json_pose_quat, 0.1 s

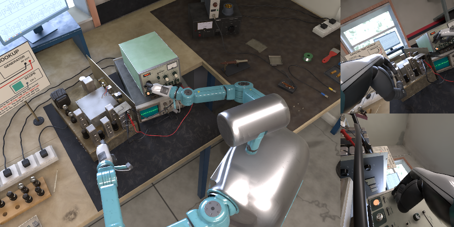R 681 -188 247, 88 -13 -45, 44 55 71, 0, tips 21 44 80, 17 46 124, 6 44 74. L 572 213 274, 27 -45 -85, -86 29 -42, 15, tips 17 -26 106, 17 -68 108, 6 -43 74. Base. Camera -53 560 1389, 38 -47 -80, -82 -58 -5
{"right": {"position": [0.681, -0.188, 0.247], "rotation": [0.485, 0.432, 0.734, 0.199], "gripper": 0.000, "thumb": [0.021, 0.044, 0.080], "index": [0.017, 0.046, 0.124], "middle": [0.006, 0.044, 0.074]}, "left": {"position": [0.572, 0.213, 0.274], "rotation": [0.013, 0.528, -0.805, 0.273], "gripper": 0.015, "thumb": [0.017, -0.026, 0.106], "index": [0.017, -0.068, 0.108], "middle": [0.006, -0.043, 0.074]}, "base": [0.000, 0.000, 0.000]}

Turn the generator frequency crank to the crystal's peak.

{"right": {"position": [0.686, -0.181, 0.257], "index": [0.017, 0.048, 0.125]}, "left": {"index": [0.017, -0.069, 0.108], "middle": [0.006, -0.043, 0.075]}}
